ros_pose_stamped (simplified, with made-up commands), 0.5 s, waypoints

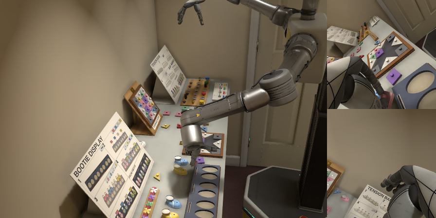R 625 -11 518, 5 0 -100, 100 0 5, 104, tips 9 -10 133, 25 112 135, 7 113 135, -11 113 131. L 466 586 66, 13 -3 -99, -18 98 -5, 0, tips 18 -39 122, 19 -63 124, 7 -47 75, -11 -45 66. Camera 195 1583 880, 32 -82 -47, -94 -33 -6
right_pose: {position: {x: 0.6246, y: -0.0106, z: 0.5183}, orientation: {x: 0.706, y: 0.707, z: 0.019, w: 0.019}}
right_gripper: {position: 0.1037}
right_thumb: {thumb_x: 0.0088, thumb_y: -0.0099, thumb_z: 0.1331}
right_index: {index_x: 0.0249, index_y: 0.1122, index_z: 0.1349}
right_middle: {middle_x: 0.0065, middle_y: 0.1127, middle_z: 0.1353}
right_ring: {ring_x: -0.0114, ring_y: 0.1131, ring_z: 0.1313}
left_pose: {position: {x: 0.4662, y: 0.5861, z: 0.0663}, orientation: {x: -0.092, y: 0.994, z: -0.019, w: 0.062}}
left_gripper: {position: 0.0000}
left_thumb: {thumb_x: 0.0178, thumb_y: -0.0395, thumb_z: 0.1222}
left_index: {index_x: 0.0187, index_y: -0.0631, index_z: 0.1239}
left_middle: {middle_x: 0.0073, middle_y: -0.0472, middle_z: 0.0746}
left_ring: {ring_x: -0.0108, ring_y: -0.0447, ring_z: 0.0665}

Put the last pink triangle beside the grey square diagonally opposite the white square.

right_pose: {position: {x: 0.6244, y: -0.0108, z: 0.5184}, orientation: {x: 0.706, y: 0.707, z: 0.019, w: 0.019}}
left_pose: {position: {x: 0.4370, y: 0.5178, z: 0.0664}, orientation: {x: 0.324, y: 0.944, z: -0.042, w: 0.041}}
left_gripper: {position: 0.0006}
left_thumb: {thumb_x: 0.0179, thumb_y: -0.0418, thumb_z: 0.1214}
left_index: {index_x: 0.0189, index_y: -0.0602, index_z: 0.1226}
left_middle: {middle_x: 0.0072, middle_y: -0.0473, middle_z: 0.0749}
left_ring: {ring_x: -0.0108, ring_y: -0.0448, ring_z: 0.0663}
